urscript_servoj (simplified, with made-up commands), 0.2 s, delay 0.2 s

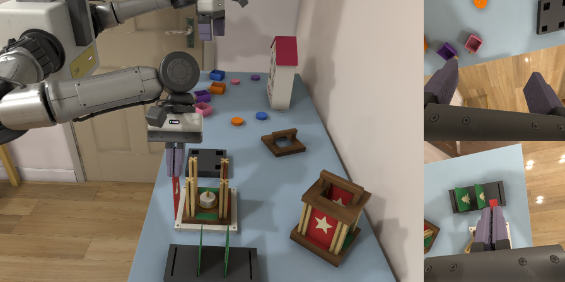R joints 110 73 -102 93 -114 106 104, 487 -590 238, 0 -51 -86, -100 0 0, 2. L joints 103 16 -76 85 100 -100 -128, 529 -1 323, 6 -13 -99, -36 -93 10, 94. Torso joints 503. Base. Camera 571 -1062 617, -3 83 -55, 100 5 1
right: servoj([1.9272, 1.2719, -1.7787, 1.6257, -1.9841, 1.8562, 1.8067])
right: rq_move(250)
left: servoj([1.7891, 0.2761, -1.3255, 1.4897, 1.7470, -1.7402, -2.2425])
left: rq_move(0)
set_torso([0.503])
set_base([0.000, 0.000, 0.0000])

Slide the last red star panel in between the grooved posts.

right: servoj([1.9594, 1.1358, -1.7974, 1.7453, -1.8605, 1.9532, 2.0525])
right: rq_move(255)
left: servoj([1.7872, 0.2766, -1.3265, 1.4917, 1.7455, -1.7384, -2.2418])
set_torso([0.504])
